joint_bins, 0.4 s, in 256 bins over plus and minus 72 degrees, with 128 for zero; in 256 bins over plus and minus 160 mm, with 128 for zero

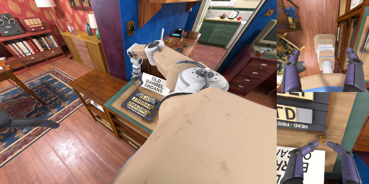R joints 87 52 -112 40 -72 17 77, 400 -593 71, 0 0 -100, 100 7 0, 23, tips 0 -20 146, 0 19 146. L joints 132 -5 -102 84 -79 43 -91, 346 30 339, 0 0 -100, 0 -100 0, 126, tips 0 75 146, 0 -74 147. Torso joints 538. Base. Head -58 45. Camera 62 -72 610, 37 -60 -71, -85 -53 0

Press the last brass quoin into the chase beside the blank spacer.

122 125 127 122 133 131 127 23 128 131 129 128 125 129 128 128 128 128 128 128 128 255 128 128 128 128 128 128 128 128 128 128 128 128
